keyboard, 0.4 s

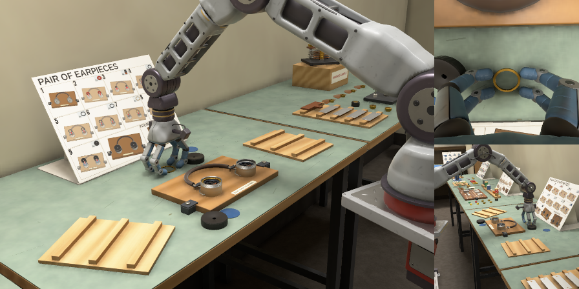R -149 518 1239, 0 100 0, -63 1 -78, 41, tips 18 -28 131, 18 29 131, -18 29 130, -18 -29 130. Camera 1336, -1 34 94, 100 2 0

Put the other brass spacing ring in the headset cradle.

> x2 thumb 0 2 0 index 0 -2 0 middle 0 -2 0 ring 0 2 0
